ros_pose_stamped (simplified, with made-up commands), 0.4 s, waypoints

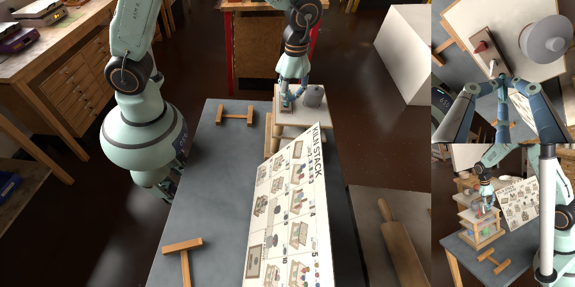R 474 51 241, 2 -5 -100, 54 -84 5, 3, tips 0 -9 146, 9 5 146, -8 4 147. Base. Camera 387 -547 705, -18 62 -76, 98 18 -9
pose: {position: {x: 0.4737, y: 0.0512, z: 0.2406}, orientation: {x: 0.960, y: 0.279, z: 0.003, w: 0.025}}
gripper: {position: 0.0025}
thumb: {thumb_x: 0.0000, thumb_y: -0.0089, thumb_z: 0.1463}
index: {index_x: 0.0087, index_y: 0.0054, index_z: 0.1465}
middle: {middle_x: -0.0076, middle_y: 0.0041, middle_z: 0.1466}
base: {forward: 0.0000, left: 0.0000, turn_left: 0.000}

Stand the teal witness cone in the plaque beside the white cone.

pose: {position: {x: 0.4737, y: 0.0514, z: 0.2312}, orientation: {x: 0.960, y: 0.279, z: 0.003, w: 0.026}}
gripper: {position: 0.0000}
thumb: {thumb_x: 0.0000, thumb_y: -0.0011, thumb_z: 0.1424}
index: {index_x: -0.0014, index_y: -0.0025, index_z: 0.1395}
middle: {middle_x: 0.0031, middle_y: -0.0020, middle_z: 0.1403}
base: {forward: 0.0000, left: 0.0001, turn_left: 0.000}
